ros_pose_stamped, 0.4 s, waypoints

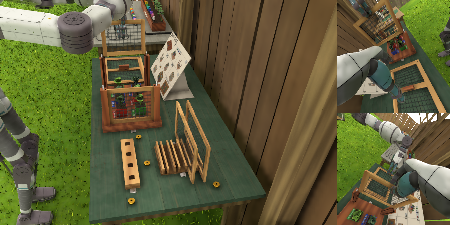R 658 166 444, -1 8 -100, 0 100 8, 3, tips 21 47 153, 33 70 154, 9 70 154. L 641 455 276, 0 0 -100, -17 99 0, 119, tips 22 14 152, 30 -130 154, 6 -130 154. Base. Camera 569 -1377 939, 18 79 -58, 98 -20 3
right_pose: {position: {x: 0.6581, y: 0.1663, z: 0.4435}, orientation: {x: 0.002, y: -0.999, z: -0.040, w: 0.005}}
right_gripper: {position: 0.0026}
right_thumb: {thumb_x: 0.0211, thumb_y: 0.0473, thumb_z: 0.1530}
right_index: {index_x: 0.0334, index_y: 0.0703, index_z: 0.1543}
right_middle: {middle_x: 0.0085, middle_y: 0.0704, middle_z: 0.1542}
left_pose: {position: {x: 0.6411, y: 0.4551, z: 0.2762}, orientation: {x: -0.084, y: 0.996, z: 0.000, w: 0.002}}
left_gripper: {position: 0.1190}
left_thumb: {thumb_x: 0.0216, thumb_y: 0.0136, thumb_z: 0.1519}
left_index: {index_x: 0.0299, index_y: -0.1297, index_z: 0.1536}
left_middle: {middle_x: 0.0058, middle_y: -0.1302, middle_z: 0.1545}
base: {forward: 0.0000, left: 0.0000, turn_left: 0.000}

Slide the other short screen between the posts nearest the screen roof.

right_pose: {position: {x: 0.6583, y: 0.1665, z: 0.2932}, orientation: {x: 0.000, y: -0.999, z: -0.038, w: 0.007}}
right_gripper: {position: 0.0000}
right_thumb: {thumb_x: 0.0229, thumb_y: 0.0647, thumb_z: 0.1470}
right_index: {index_x: 0.0317, index_y: 0.0621, index_z: 0.1514}
right_middle: {middle_x: 0.0082, middle_y: 0.0624, middle_z: 0.1505}
left_pose: {position: {x: 0.6412, y: 0.4550, z: 0.2761}, orientation: {x: -0.084, y: 0.996, z: 0.000, w: 0.002}}
base: {forward: 0.0001, left: 0.0000, turn_left: 0.000}
